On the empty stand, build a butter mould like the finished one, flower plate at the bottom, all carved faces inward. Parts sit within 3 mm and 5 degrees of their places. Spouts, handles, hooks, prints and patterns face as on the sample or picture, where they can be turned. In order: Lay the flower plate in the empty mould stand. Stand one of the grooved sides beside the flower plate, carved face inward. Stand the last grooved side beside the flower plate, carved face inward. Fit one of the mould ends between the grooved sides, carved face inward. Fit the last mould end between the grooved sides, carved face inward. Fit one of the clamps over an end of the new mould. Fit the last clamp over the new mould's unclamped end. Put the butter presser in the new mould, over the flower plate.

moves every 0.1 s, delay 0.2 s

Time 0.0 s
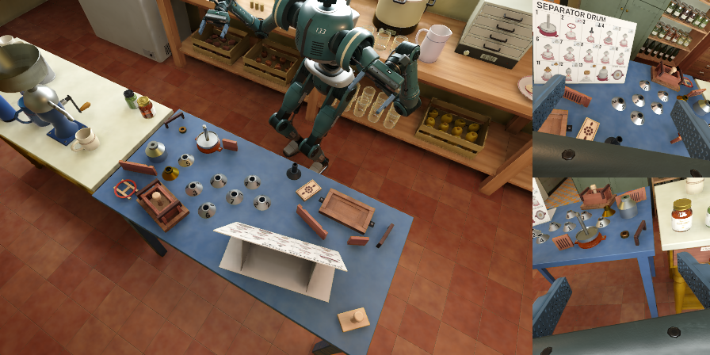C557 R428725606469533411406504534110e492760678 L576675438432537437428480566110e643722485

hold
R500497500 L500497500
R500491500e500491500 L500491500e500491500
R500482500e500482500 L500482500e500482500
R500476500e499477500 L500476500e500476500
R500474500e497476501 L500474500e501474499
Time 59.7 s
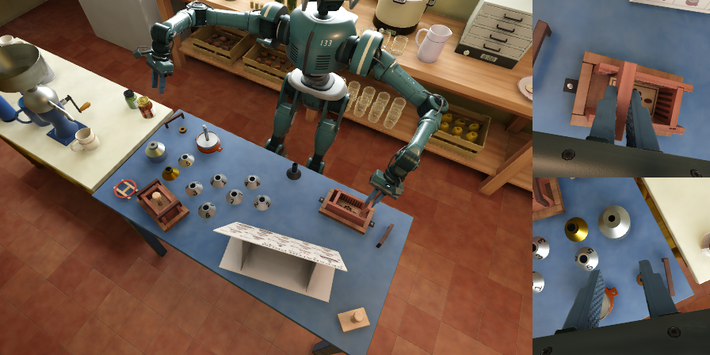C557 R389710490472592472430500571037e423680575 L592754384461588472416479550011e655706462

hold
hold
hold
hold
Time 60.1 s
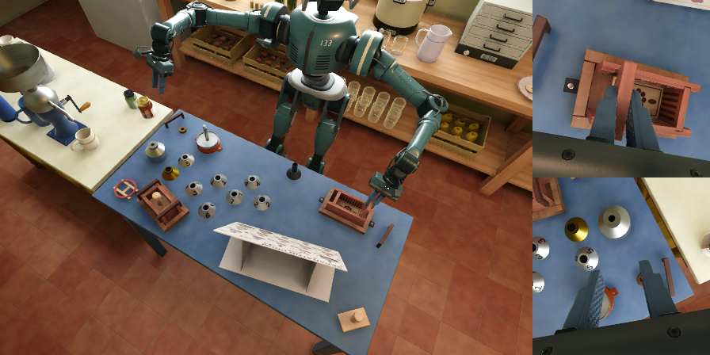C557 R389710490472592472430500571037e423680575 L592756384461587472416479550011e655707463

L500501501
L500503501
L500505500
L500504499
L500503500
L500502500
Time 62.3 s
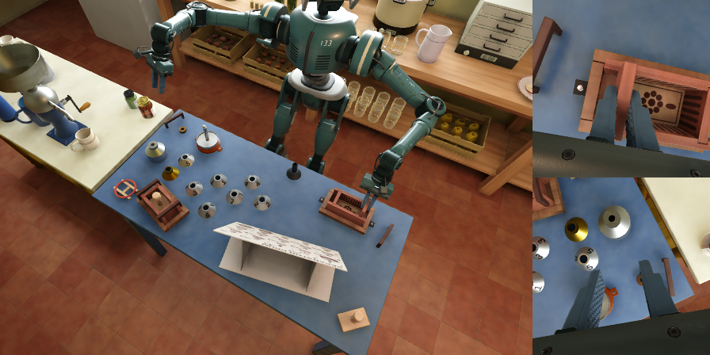C557 R389710490472592472430500571037e423680575 L591762384477590462414500551011e654709462

L500506500499500499500
L500505500
L500505499
L500506499
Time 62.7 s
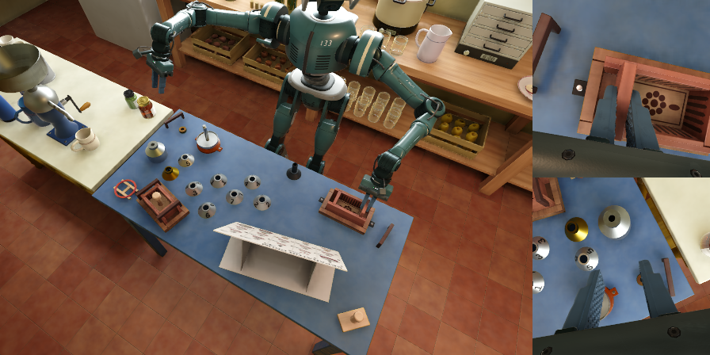C557 R389710490472592472430500571037e423680575 L591765385478589461414501551011e654710462

L500506500
L501505500
L501505500
L500506500
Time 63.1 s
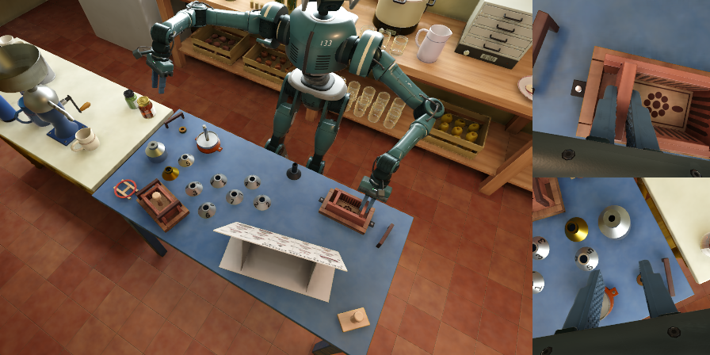C557 R389710490472592472430500571037e423680575 L591768384478589461414501551011e653710462

L500506500
L500505500
L500505500
L500506500
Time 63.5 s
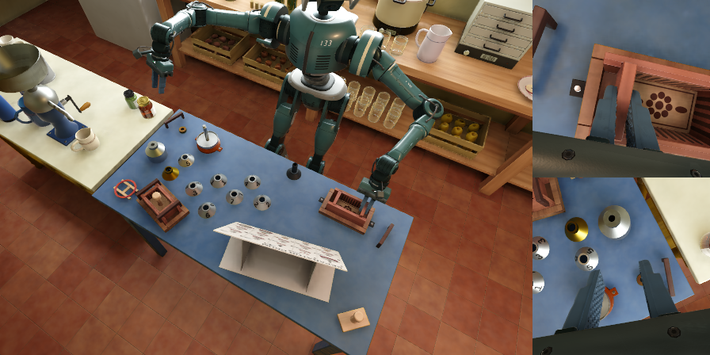C557 R389710490472592472430500571037e423680575 L591770384478589461414501551011e653711462

L500506500
L500505500500500501500
L500505500
L500505500
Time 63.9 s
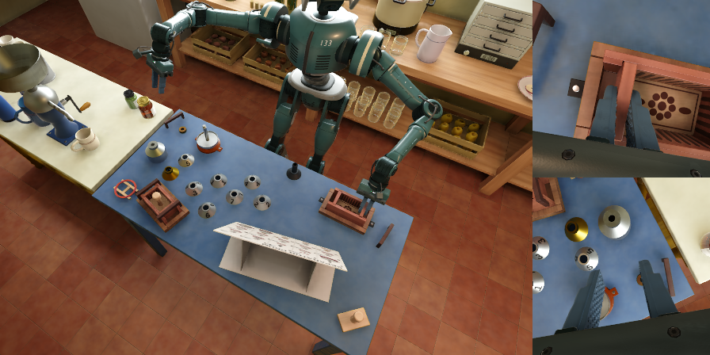C557 R389710490472592472430500571037e423680575 L591773384477589461414500551011e653712462

hold
L500502500501500500500
hold
hold
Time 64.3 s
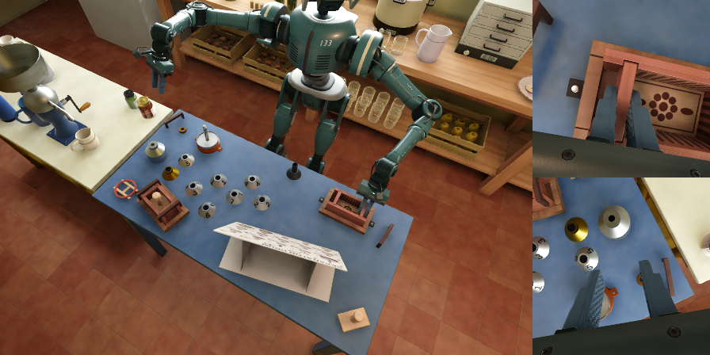C557 R389710490472592472430500571037e423680575 L591773384477589462414500551011e653713462

L500502500500500500513
hold
hold
hold
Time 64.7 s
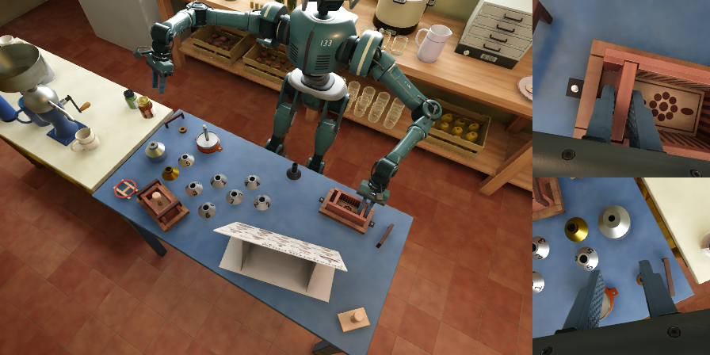C557 R389710490472592472430500571037e423680575 L591774384477590462414500551024e652713462

L500496500
L500485500
L503474498
L511467491500502500500
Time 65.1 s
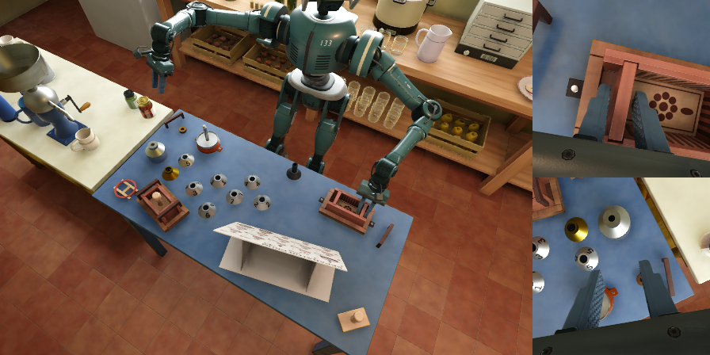C557 R389710490472592472430500571037e423680575 L591773384477590462414500551024e652713462

L522470482500505500513
L532482474500507500500
L537497470500507500500
L537509469500507500500
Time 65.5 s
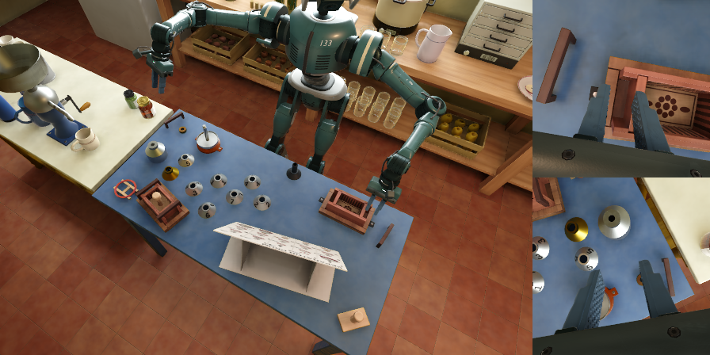C557 R389710490472592472430500571037e423680575 L598760379475589463417500555029e654708462

L532517473500506500500
L521522482500504500500
L511521491
L504512497499501500500
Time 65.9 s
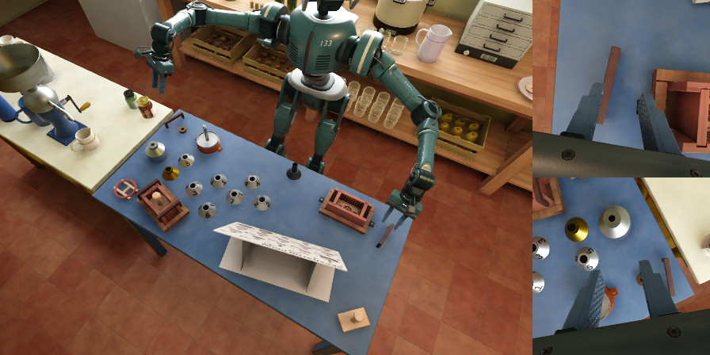C557 R389710490472592472430500571037e423680575 L613766366471590466423499563037e648711458

hold
hold
hold
L497506497500500499500
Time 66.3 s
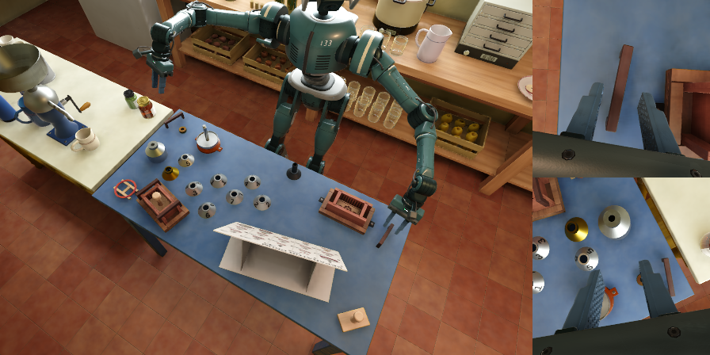C557 R389710490472592472430500571037e423680575 L614769365471589466423499564037e647713457

L495513494
L495516494
L498515496
L499514498
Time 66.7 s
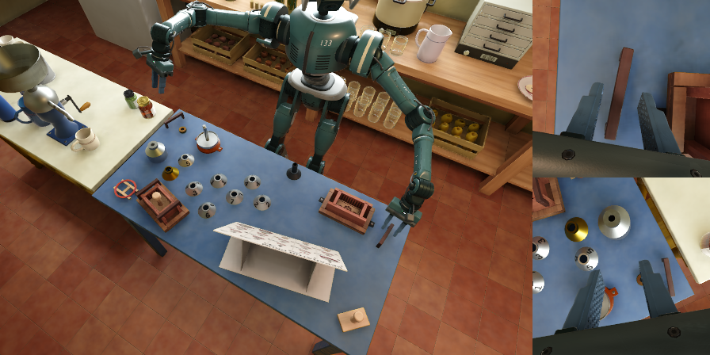C557 R389710490472592472430500571037e423680575 L612774364472590466423500564037e644715456

L500511499
L500506500
L500502501
hold
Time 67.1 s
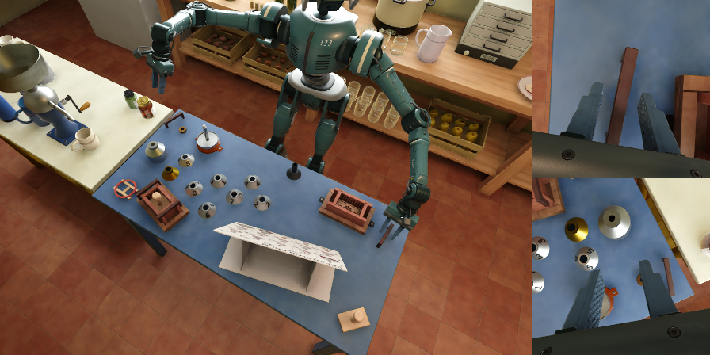C557 R389710490472592472430500571037e423680575 L612778363472590466423500564037e642716455

L500500500500500500463
hold
hold
hold
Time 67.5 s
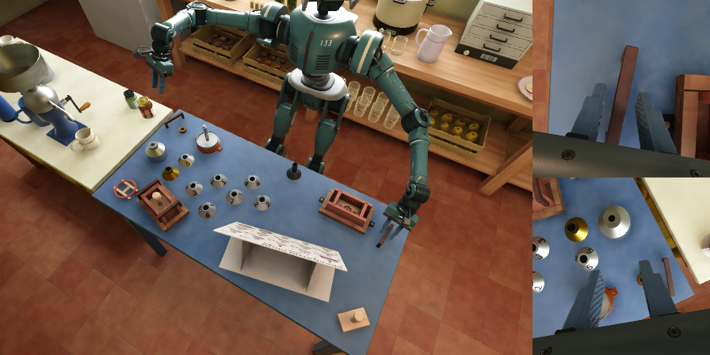C557 R389710490472592472430500571037e423680575 L612778363472590466423500564023e642717455

hold
hold
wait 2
L500487500
L499473501
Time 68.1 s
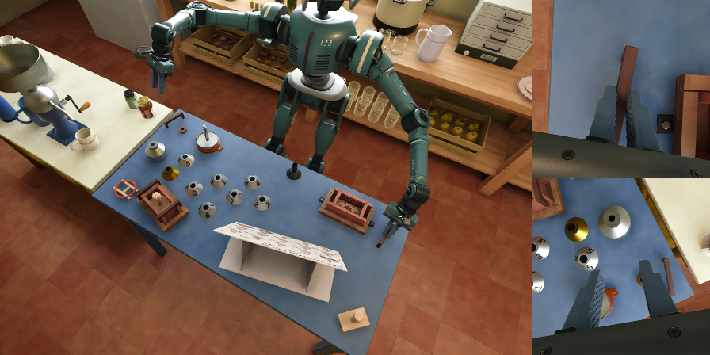C557 R389710490472592472430500571037e423680575 L612778363472590466423500564012e642717455

L496459505500499500500
L490453510501498500500
L483456518501496500500
L476465525500494500500
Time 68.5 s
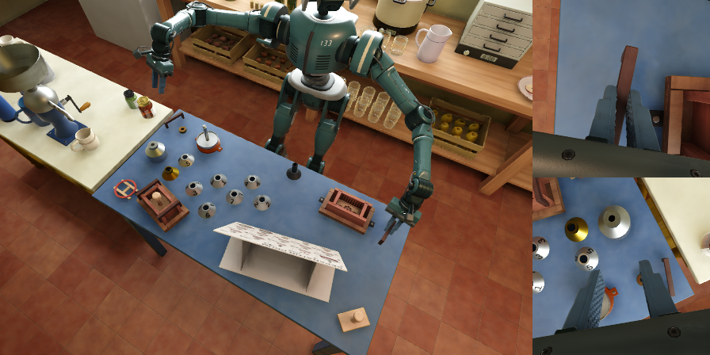C557 R389710490472592472430500571037e423680575 L611765365472590465422500563012e647710457

L470480532500492500500
L468494534501492500500
L474507527501494500500
L484513516
